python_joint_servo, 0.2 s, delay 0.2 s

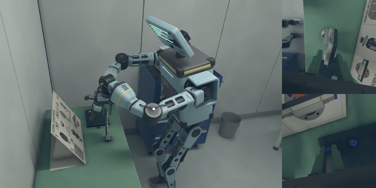R joints 102 13 -115 71 75 -55 73, 615 -81 57, 38 1 -92, -8 -100 -4, 13. L joints 90 16 -62 78 71 -110 134, 540 98 218, 2 0 -100, 98 -18 2, 30. Torso joints 496. Camera 734 1199 1008, -30 -81 -51, -95 31 6
right.servo_j([1.780, 0.229, -2.004, 1.234, 1.314, -0.957, 1.269])
right.gripper.move(0.013)
left.servo_j([1.570, 0.284, -1.081, 1.354, 1.231, -1.915, 2.343])
left.gripper.move(0.030)
torso.move(0.496)

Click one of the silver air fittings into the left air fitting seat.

right.servo_j([1.731, 0.378, -1.882, 1.394, 1.321, -0.808, 1.638])
right.gripper.move(0.000)
left.servo_j([1.587, 0.299, -1.189, 1.321, 1.286, -1.823, 2.338])
